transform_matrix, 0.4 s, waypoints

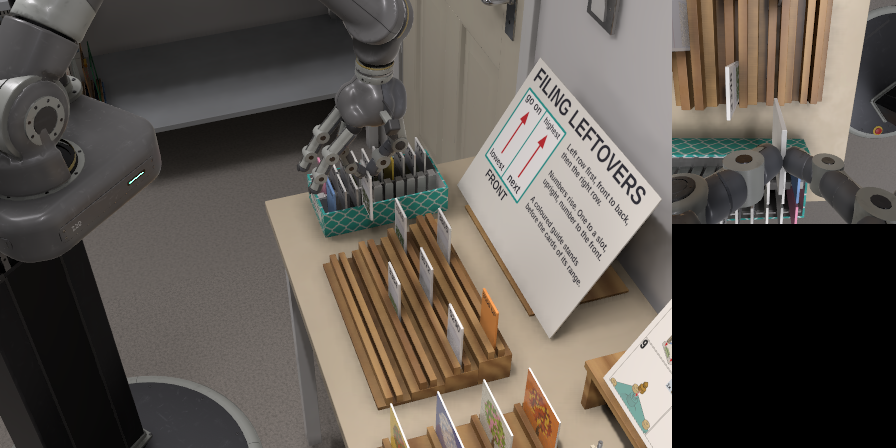R 380 398 993, -7 -8 -99, -66 -75 10, 0, tips 0 -13 175, 30 95 176, 0 9 178, -30 99 175. Base. Camera 1039 -619 1946, -43 61 -67, 84 54 -5
matrix: 0.751 -0.657 -0.065 0.380 -0.660 -0.747 -0.081 0.398 0.004 0.104 -0.995 0.993; gripper: 0.000; thumb: 0.000 -0.013 0.175; index: 0.030 0.095 0.176; middle: 0.000 0.009 0.178; ring: -0.030 0.099 0.175
base: 0.000 0.000 0.000

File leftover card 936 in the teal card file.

matrix: 0.752 -0.656 -0.068 0.330 -0.659 -0.748 -0.079 0.470 0.000 0.104 -0.995 0.995; thumb: 0.000 -0.005 0.171; index: 0.030 0.096 0.176; middle: 0.000 -0.005 0.172; ring: -0.030 0.098 0.176
